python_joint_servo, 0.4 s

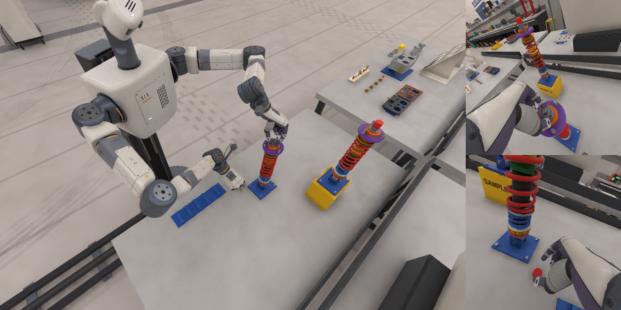R joints 71 16 -110 100 22 -73 133, 517 34 56, 12 32 -94, 94 -34 0, 21, tips 15 22 124, 15 72 125, 6 43 74, -10 40 66, -21 39 60. L joints 92 33 -79 103 55 -94 101, 611 103 365, 13 -22 -97, -86 -50 0, 8, tips 15 -30 124, 15 -62 125, 7 -43 72, -10 -40 64, -21 -39 58. Torso joints 690. Base. Camera 721 -456 987, -28 54 -80, 87 49 3
right.servo_j([1.232, 0.286, -1.924, 1.748, 0.378, -1.275, 2.326])
right.gripper.move(0.021)
right.move_thumb(0.015, 0.022, 0.124)
right.move_index(0.015, 0.072, 0.125)
right.move_middle(0.006, 0.043, 0.074)
right.move_ring(-0.010, 0.040, 0.066)
right.move_little(-0.021, 0.039, 0.060)
left.servo_j([1.612, 0.582, -1.386, 1.806, 0.966, -1.632, 1.759])
left.gripper.move(0.008)
left.move_thumb(0.015, -0.030, 0.124)
left.move_index(0.015, -0.062, 0.125)
left.move_middle(0.007, -0.043, 0.072)
left.move_ring(-0.010, -0.040, 0.064)
left.move_little(-0.021, -0.039, 0.058)
torso.move(0.690)
base.move(0.000, 0.000, 0.000)

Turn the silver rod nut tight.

right.servo_j([1.238, 0.288, -1.921, 1.756, 0.383, -1.280, 2.324])
right.move_thumb(0.015, 0.021, 0.124)
right.move_middle(0.006, 0.043, 0.075)
right.move_ring(-0.010, 0.040, 0.067)
right.move_little(-0.022, 0.039, 0.059)
left.servo_j([1.575, 0.718, -1.330, 1.756, 1.213, -1.251, 1.069])
left.gripper.move(0.000)
left.move_thumb(0.016, -0.043, 0.120)
left.move_index(0.017, -0.049, 0.121)
left.move_middle(0.007, -0.043, 0.067)
left.move_ring(-0.010, -0.040, 0.059)
left.move_little(-0.020, -0.040, 0.054)
torso.move(0.687)
